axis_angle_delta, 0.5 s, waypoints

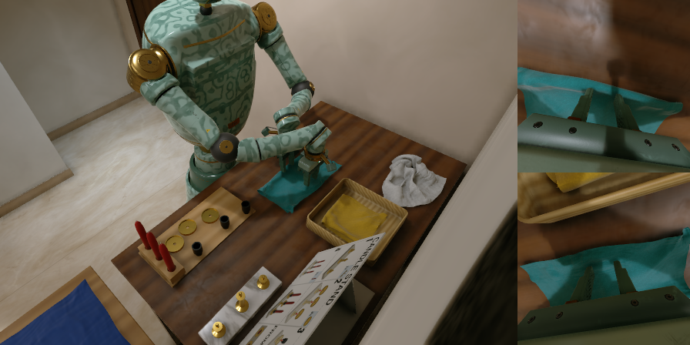R 484 51 34, -1 2 -100, -1 -100 -2, 36. L 375 51 33, 5 1 -100, 0 100 1, 38. Base. Camera 897 -651 897, -48 50 -72, 74 67 -2

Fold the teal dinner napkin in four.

right position: 0.3 0.2 -2.4; rotation: 0.98 0.05 -0.19 0.2
left position: 0.0 -0.3 -2.4; rotation: -0.31 0.95 -0.06 0.1
